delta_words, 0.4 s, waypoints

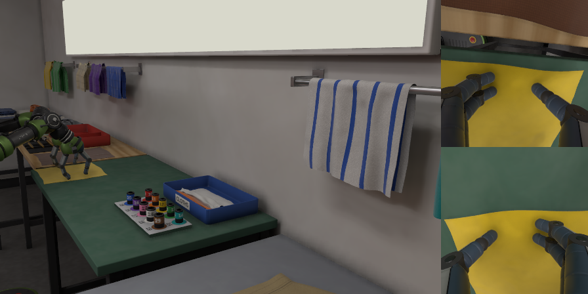R -589 465 1630, 9 99 5, -85 10 -52, 52, tips 0 -34 145, 12 38 147, -12 34 147. L -692 465 1796, 9 99 5, 83 -10 55, 51, tips 0 34 145, 12 -36 147, -12 -33 146. Base. Camera 487, 0 21 98, 100 0 0

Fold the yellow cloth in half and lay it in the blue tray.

R right 10 away 6 tipaway 0 close 4t500499500i500493500m500499500 L right 9 away 6 tipaway 0 close 2t500500500i500506500m500500500 B500500500
